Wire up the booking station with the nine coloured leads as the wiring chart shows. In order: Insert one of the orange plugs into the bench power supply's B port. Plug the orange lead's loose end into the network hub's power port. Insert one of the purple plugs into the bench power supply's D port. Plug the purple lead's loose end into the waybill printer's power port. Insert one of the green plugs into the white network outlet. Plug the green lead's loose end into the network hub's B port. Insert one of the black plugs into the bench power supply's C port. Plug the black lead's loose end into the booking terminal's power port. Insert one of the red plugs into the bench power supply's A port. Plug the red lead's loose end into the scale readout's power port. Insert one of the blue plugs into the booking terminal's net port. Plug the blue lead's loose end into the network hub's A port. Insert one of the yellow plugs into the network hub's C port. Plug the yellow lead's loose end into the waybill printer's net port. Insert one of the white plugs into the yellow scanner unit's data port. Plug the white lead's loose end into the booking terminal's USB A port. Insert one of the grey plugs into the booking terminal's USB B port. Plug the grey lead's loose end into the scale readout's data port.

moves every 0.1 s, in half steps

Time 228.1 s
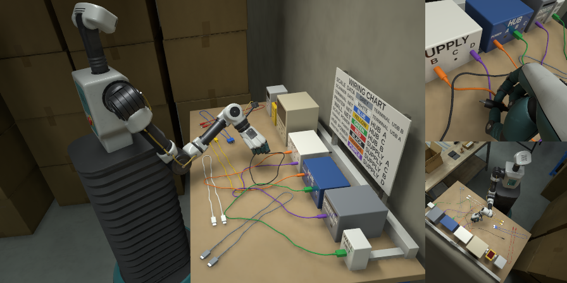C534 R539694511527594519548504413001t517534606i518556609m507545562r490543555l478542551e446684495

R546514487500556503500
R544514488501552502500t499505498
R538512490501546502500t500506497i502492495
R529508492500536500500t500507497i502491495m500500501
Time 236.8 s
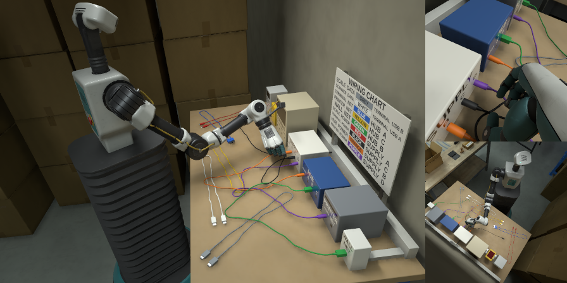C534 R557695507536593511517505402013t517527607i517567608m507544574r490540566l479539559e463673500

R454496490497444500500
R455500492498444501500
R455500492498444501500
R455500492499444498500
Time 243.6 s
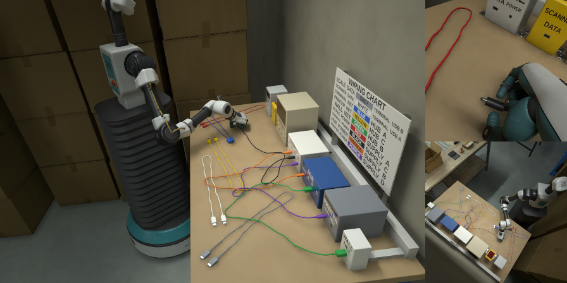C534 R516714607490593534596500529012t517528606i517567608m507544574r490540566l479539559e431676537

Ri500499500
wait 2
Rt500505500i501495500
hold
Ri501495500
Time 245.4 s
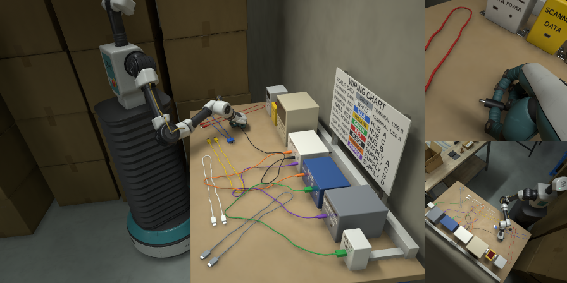C534 R516714607490593534596500529001t518534606i521556608m507544568r491540560l479540554e431676537

R498498501
R498488501m500500497r500501498l500501498
R500472500
R506448495500508500500t501507497i498493496m500500497r499501498l500501498
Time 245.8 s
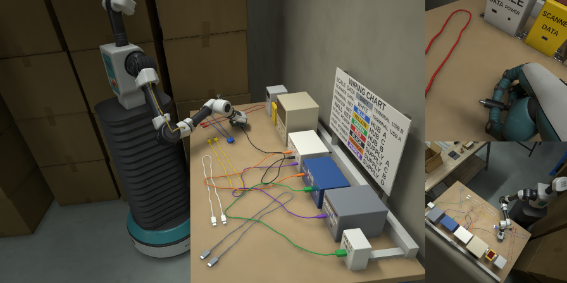C534 R516711606490593534596500529000t518534606i521556608m507544565r491541558l479541552e432675536

R513434484500518503500t501504498i498495498m500501498r499501498
R526430469498534507500l500501499
R536436456497546510500i501495497r500502499
R541444449497552510500
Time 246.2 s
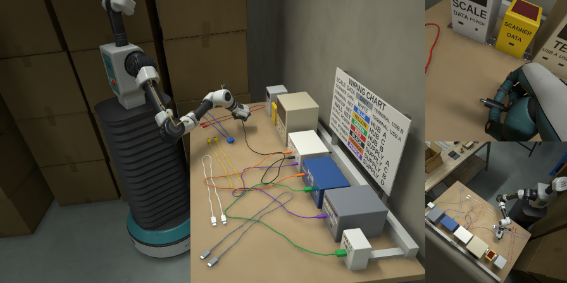C534 R522698599494593536600505504001t518534606i518557608m507545563r490542556l478542551e439666528

R543450448497554510500t501506497i501493496
R543452448500554510500t501507496
R543454448500554510500t501506497
R538454452500550510500t501505498i501494497
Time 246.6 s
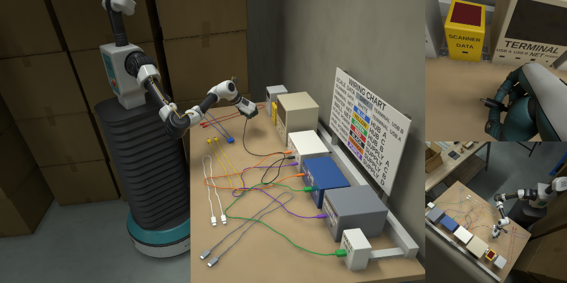C534 R531689588501593537593512466001t518534606i518557608m507545563r490543556l478542551e447656524

R533454458502544509500
R522454473502530506500t501504498i501495497
R512456486500518503500
R503472498t500504498
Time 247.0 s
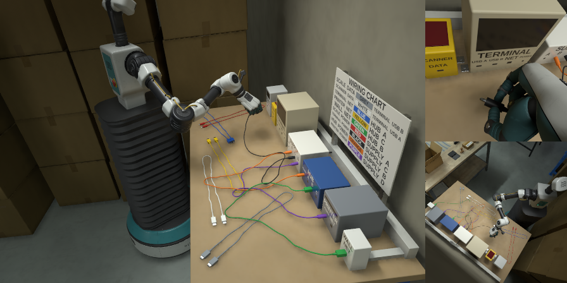C534 R535681583505593537585516449001t519534606i518557608m507545563r490543556l478542551e453648522

hold
hold
R498498501
hold
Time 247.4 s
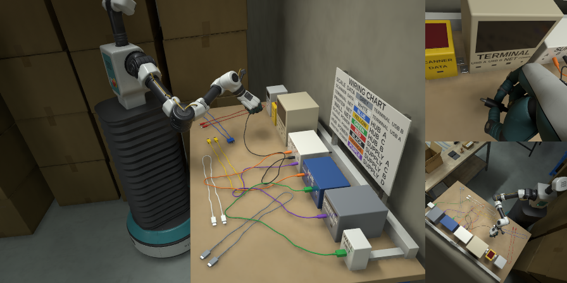C534 R535680583505593537585516449001t519534606i518557608m507545563r490543556l478542551e454648522

hold
R500496503
hold
B497499500
B495499500
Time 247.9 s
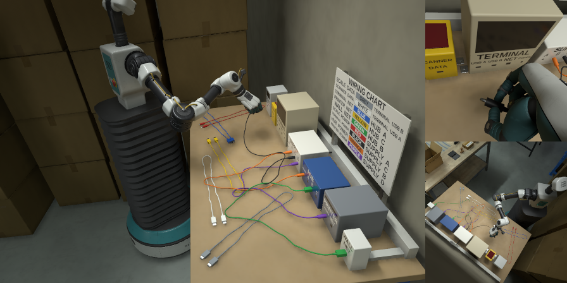C534 R535680582505593537585516449001t519534606i518557608m507545563r490543556l478542551e454647521

hold
hold
hold
hold
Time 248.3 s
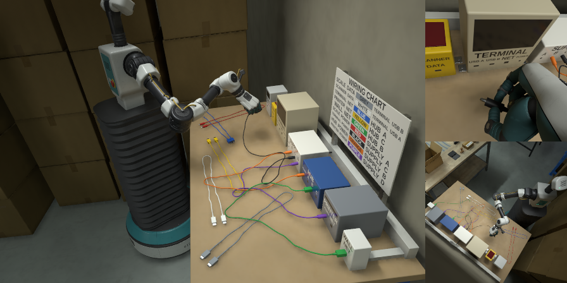C534 R534680581505593537585516449001t519534606i518557608m507545563r490543556l478542551e453647520

hold
hold
hold
R498498501500502500500
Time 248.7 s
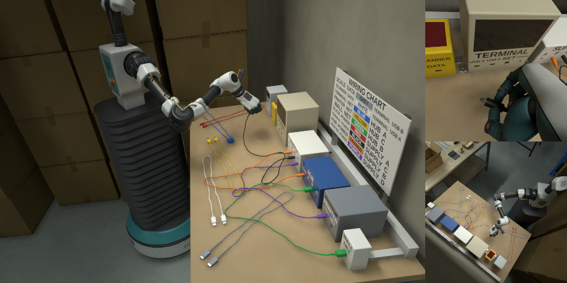C534 R534680582505593537585516449001t519534606i518557608m507545563r490543556l478542551e453647521

R502502493501508502500
R508508481501518502500
R512516467501528504500
R515522458502538506500
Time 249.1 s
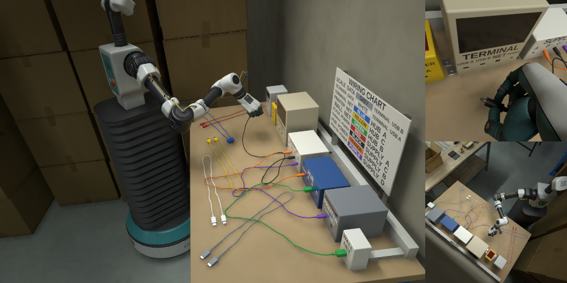C534 R536682578508593537578517440001t519534606i518557608m507545563r490543556l478542551e453648521

R519528449505544506500
R521530445505548506500
R519530444505550506500
R519530444504550505500i501494496
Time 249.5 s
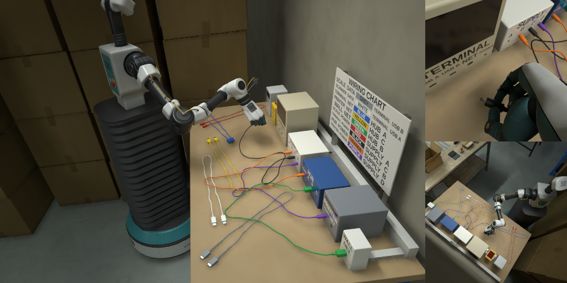C534 R541690565516592536550524417001t519534606i518557608m507545563r490543556l478542551e453652524

R521530445504548505500i501494497
R522528447505548503500
R519526449505546503500
R515524455505540503500
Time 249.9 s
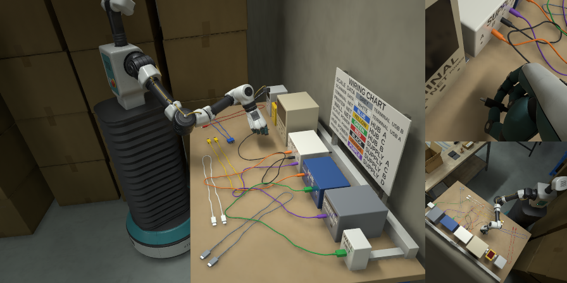C534 R546696554525591533520529406001t519534606i518557608m507545563r490543556l478542551e454656529

R511518466504532502500
R509512475503522500500
R503504488502512499500
hold
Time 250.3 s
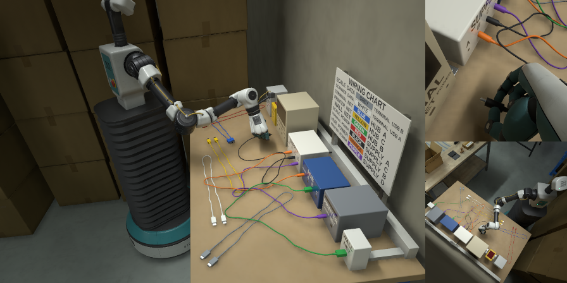C534 R548699549529590532507531405001t519534606i518557608m507545563r490543556l478542551e455658531

R497496500
hold
hold
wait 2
R517506502
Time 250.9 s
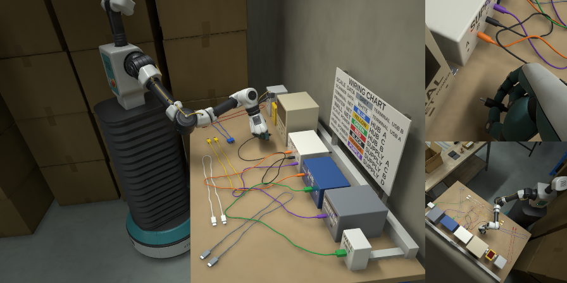C534 R548699549529590531507531405001t519534606i518557608m507545563r490543556l478542551e455657531

R535516503499502498500
R549526507500502497500
R553528506t500505498i502493496
R546522507t500506497i502492495
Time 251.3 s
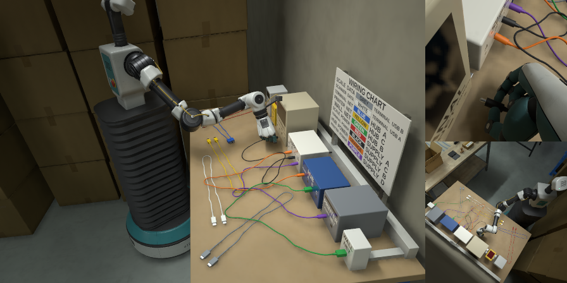C534 R558704550530590532507531405001t518534606i519557608m507545563r490543556l478542551e460663544

R532512505t500507497i502491494
R512502503t500508496i501490494
R503498500t501507497i501491495
Rt501503499i501495497
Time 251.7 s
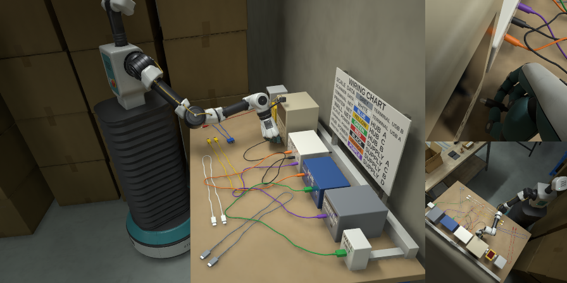C534 R561706550531590531507531405001t518534606i519556607m507545563r490543556l478542551e463663550

hold
hold
Rt500504498
R498494501
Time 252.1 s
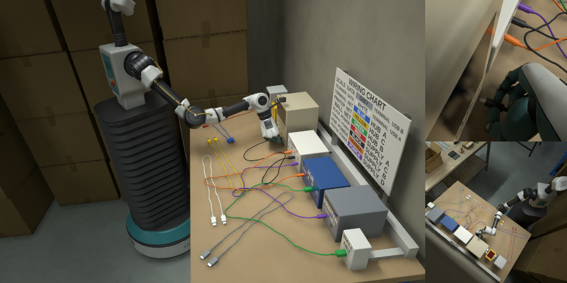C534 R561706550531590531507531405002t518534606i519556607m507545563r490543556l478542551e463663550

R501494502
R503494500
R506494501
R506494501
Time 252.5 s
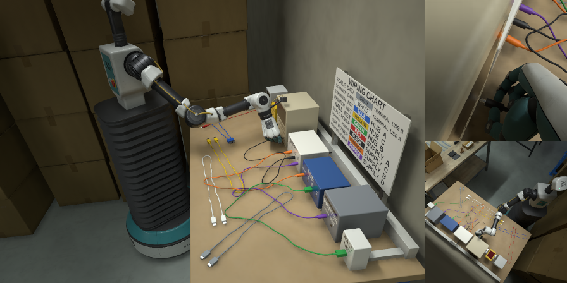C534 R562705550531590532507531405002t518534606i519557607m507545563r490543556l478542551e464663551

R504494502
R504496502499502498500
R508494504
R508494504502502499500t501505498i500494497
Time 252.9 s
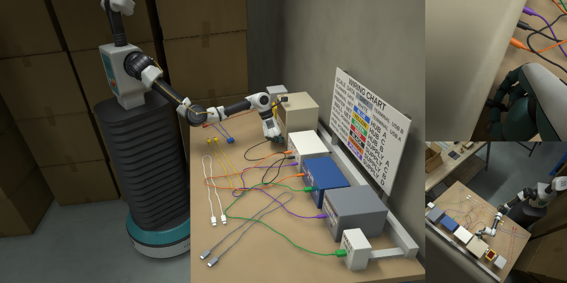C534 R564705550531590531506531405001t517534606i519557607m507545563r490543556l478542551e465663553

R505494503502502499500t502506497i501493496
Rt502508497i501492496
Rt502509496i502491495
Rt502510495i502490494
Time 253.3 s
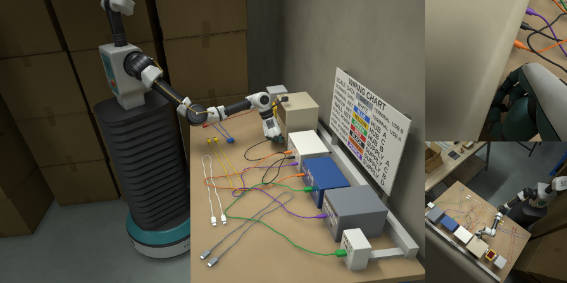C534 R564705550532590531505531405001t517535606i519557607m507545563r490543556l478542551e466662553

Rt503513494i503487493
R505496503t504519489i504481487
R508496504500502500500t504520488
R511496504500504500500t504522487i505479486
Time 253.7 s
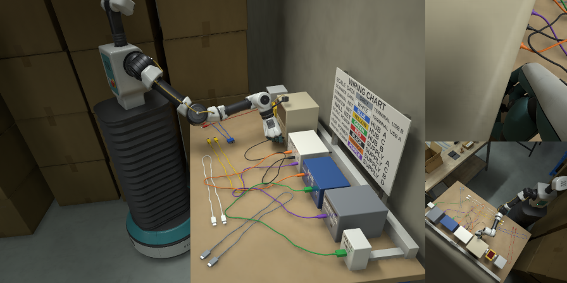C534 R564705550532590531504531405001t517535605i519556607m507545563r490543556l478542551e466662554

R512494506500506500500
R514494504i505479485
R515494506
R517494505499500498500
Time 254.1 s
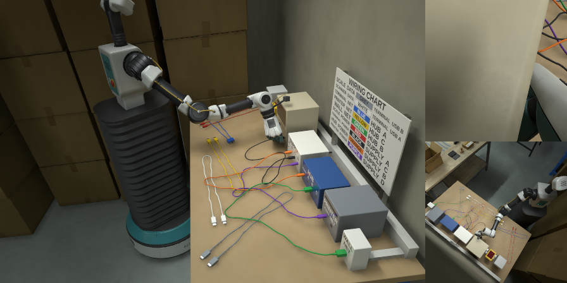C534 R566705551532590530502531405000t516535606i518556608m507545563r490543556l478542551e468662557

R514496504
R512494503
R514494504
hold
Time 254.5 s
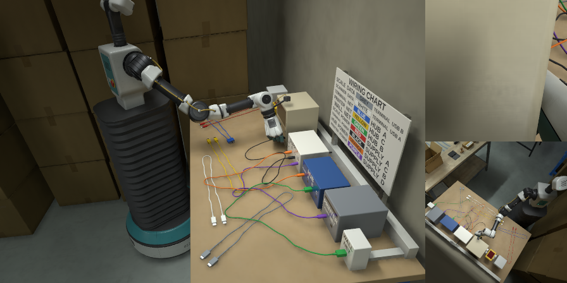C534 R566705551532590529501531405000t515535606i518556608m507545563r490543556l478542551e469661558

R511494504
R502496503502498499500
R493496501502496499500
R493496501500496500500
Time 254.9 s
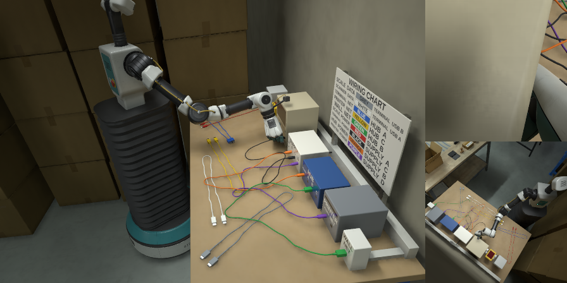C534 R566705551533589530503531405000t516535606i519556608m507545563r490543556l478542551e468662556

hold
Rt503520488i504481487
Rt504521486i505479485
Rt503518489i504482488m500501499
Rt502514492i503486491m500501498r499501499l500501499
R494496502t501510495i502490494
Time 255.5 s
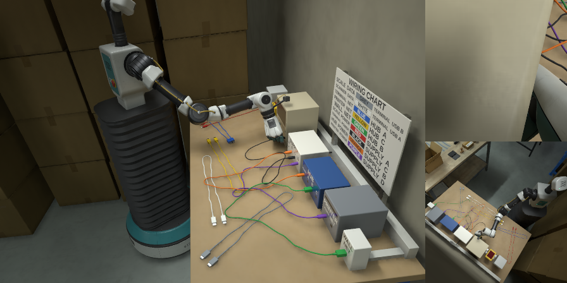C534 R566705551532590530503531405001t517535606i519556608m507546562r490543556l478542551e467662555

R494494502m500499500
Rt502511494i503488493l500499500
R494496502t502513492i503486491m500500501
Rt502515491i503484490r500500501
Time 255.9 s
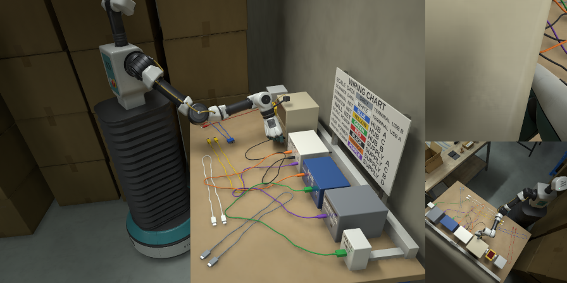C534 R565705551532590530503531405000t517535606i518556608m507545562r489543555l478542550e467662555

Rt502518489i504482488l501500501
Rt502519488i504481486
Rt501510495i502489494
Rt500499500i500499500r500500499l500500499
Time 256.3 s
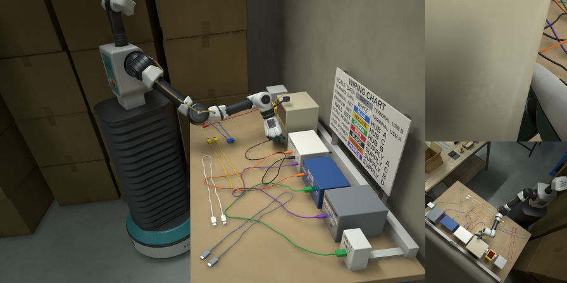C534 R565705551532590530503531405001t517535606i520557609m507545562r489543556l478542551e467662555

Rt500497500i499502500
R497494502t499495500i496504499
Rt499493501i498508499m500499503r500499502l500499501
Rt500496500i498508498m500498507r500496504l500499503
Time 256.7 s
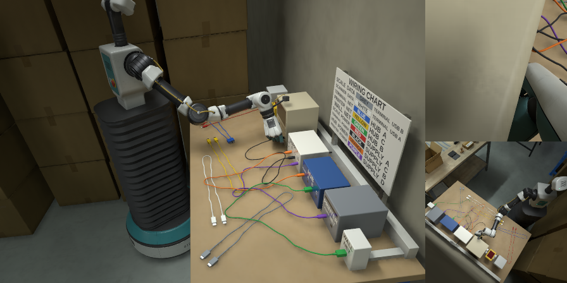C534 R565705551532590530503531405010t517529607i518563608m507545564r490543556l477541551e467662555

Ri499505499m500498507r500499505l501498506
Rt501501500i500501500m500499507r500499503l501499504
Rm500500505r500500506l501499505
Rl501499504
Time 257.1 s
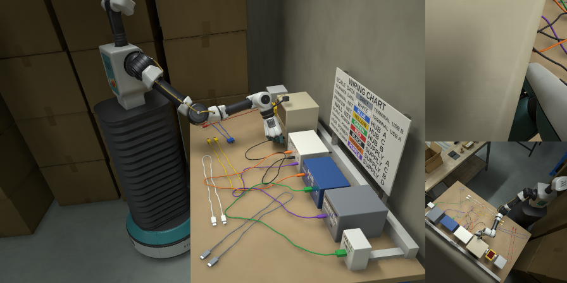C534 R565705551532590530503531405011t517529607i518566608m507543572r490540563l478540557e467662555

Ri500499500m500500502r500500505l501499504
Rr500500502
hold
R496492501t499497500i499503500
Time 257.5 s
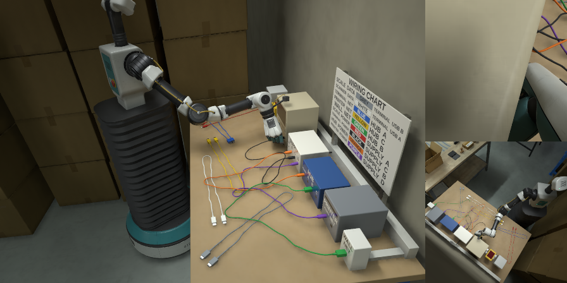C534 R565705551532590530503531405010t518529607i518565608m507543574r490540566l479539560e467662555

R490476500
R483458501500498500500t500497500
R465448510499488498500i500501500
R447450524497474500500
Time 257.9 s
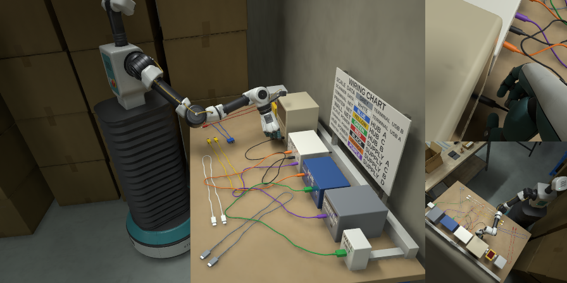C534 R560698552531590531508530405015t517526607i517568608m507543574r490540566l479539560e465662549

R438466541497460500500
R439482556497448500500
R443494563496444498500
R444498565496442498500
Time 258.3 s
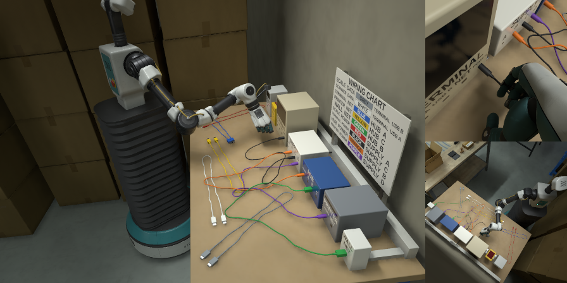C534 R548695563520591537541527413015t517526607i517568608m507543574r490540566l479539560e456662536

R447500565496442498500
R449502564496442498500
R450502565498442497500
R450502565498442497500
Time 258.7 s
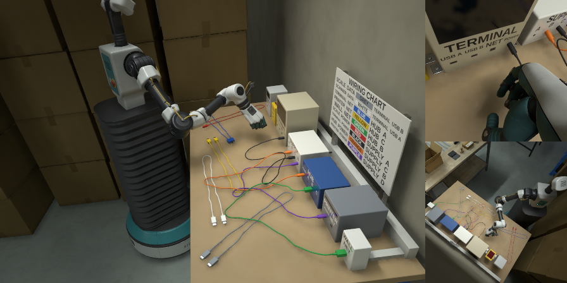C534 R538696576506592540572523435015t517526607i517568608m507543574r490540566l479539560e449661529

R450502565499444496500
R450502565499444496500
R451502564499442496500
R450500563499442496500
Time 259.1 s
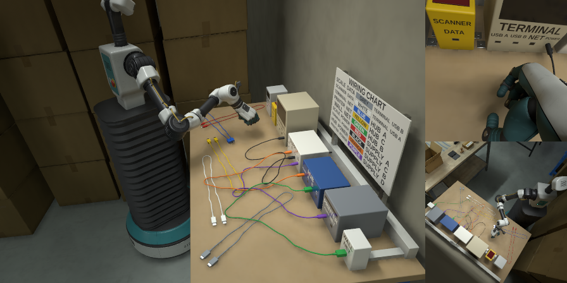C534 R529697587495592539591520464015t517526607i517568608m507543574r490540566l479539560e445661527

R449502558499444496500
R451502554501444494500
R452502549501444494500
R452502546501444494500
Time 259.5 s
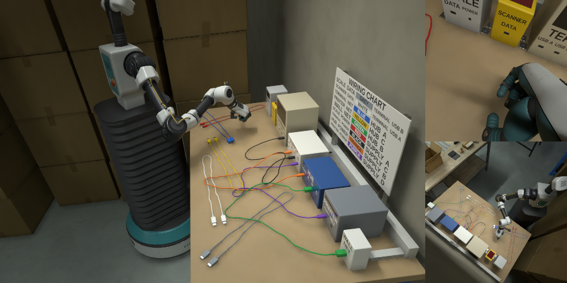C534 R517698599483593533598516507015t517526607i517568608m507543574r490540566l479539560e442663526

R453500540502444496500
R452502536502442496500
R451502529503442495500
R451502526503444495500
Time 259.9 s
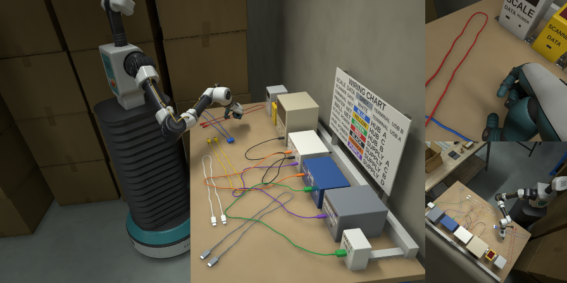C534 R508699604475593526590513541015t517526607i517568608m507543574r490540566l479539560e442660524

R452502520505444496500
R452500517503444498500
R453502514503442498500
R453502514505444496500
